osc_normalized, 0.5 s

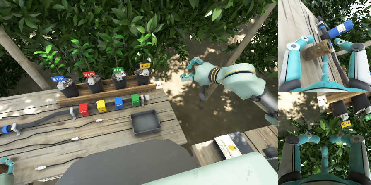R 488 -347 271, 81 14 -58, 32 71 62, 30, tips 0 -23 132, 20 11 132, -20 11 132. L 327 573 69, 76 65 -8, 6 5 100, 65, tips 0 37 147, 38 -19 149, -37 -19 149. Base. Camera 97 -17 684, 61 -15 -78, -23 -97 0

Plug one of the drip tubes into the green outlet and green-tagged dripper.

[0.000, 0.000, 0.000, 0.000, 0.000, 0.000, 0.58, 0.000, 0.000, 0.000, 0.000, 0.000, 0.000, 0.000, 0.000, 0.000, -0.087, -0.073, 0.041, 0.000, 0.000, 0.000, 0.30, 0.000, -0.035, -0.016, -0.097, 0.048, -0.023, 0.095, 0.046, -0.028, 0.000, 0.000, 0.000]
